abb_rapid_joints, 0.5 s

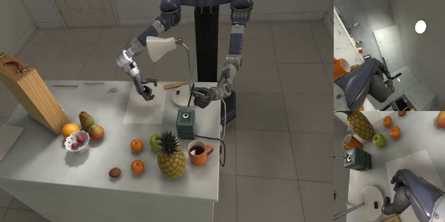R joints 40 79 -50 54 87 -89 56, 628 -223 998, -18 84 -52, 77 -21 -60, 27, tips 16 18 107, 16 76 108, 6 43 74, -10 40 66, -21 39 60. L joints -8 64 -6 33 -34 33 146, 767 -23 1143, 18 -86 48, -93 -31 -22, 0, tips 18 -36 107, 19 -52 108, 7 -45 63, -10 -43 56, -22 -42 51. Torso joints 483. Camera 1545 95 1955, -62 -19 -76, -15 98 -13
T_ROB_R: MoveAbsJ [40.0,79.4,-50.3,54.4,87.2,-89.2,55.9], vmax, fine, tool0;
T_ROB_R: g_MoveTo 26.6;
T_ROB_R: Set_thumb [16.0,17.9,106.6];
T_ROB_R: Set_index [16.1,75.7,108.1];
T_ROB_R: Set_middle [5.8,43.5,74.2];
T_ROB_R: Set_ring [-10.0,40.2,65.9];
T_ROB_R: Set_little [-21.3,38.6,59.9];
T_ROB_L: MoveAbsJ [-8.4,63.6,-5.6,33.5,-34.4,33.1,145.6], vmax, fine, tool0;
T_ROB_L: g_MoveTo 0.0;
T_ROB_L: Set_thumb [17.9,-36.0,106.8];
T_ROB_L: Set_index [19.0,-52.0,108.1];
T_ROB_L: Set_middle [6.6,-45.1,62.9];
T_ROB_L: Set_ring [-10.5,-43.1,56.1];
T_ROB_L: Set_little [-21.7,-41.7,50.7];
Set_torso [483.1];

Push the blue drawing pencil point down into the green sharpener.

T_ROB_R: Set_thumb [15.9,17.9,106.7];
T_ROB_R: Set_index [15.9,75.0,108.0];
T_ROB_R: Set_middle [6.1,43.5,74.0];
T_ROB_R: Set_ring [-10.0,40.2,65.7];
T_ROB_R: Set_little [-21.0,38.6,60.0];
T_ROB_L: MoveAbsJ [-8.6,63.4,-4.9,32.3,-33.8,34.4,144.2], vmax, fine, tool0;
T_ROB_L: g_MoveTo 0.4;
T_ROB_L: Set_thumb [18.6,-41.2,104.6];
T_ROB_L: Set_index [20.3,-46.0,104.1];
T_ROB_L: Set_middle [6.6,-44.8,62.9];
T_ROB_L: Set_ring [-10.7,-43.1,56.3];
T_ROB_L: Set_little [-21.5,-41.7,51.0];
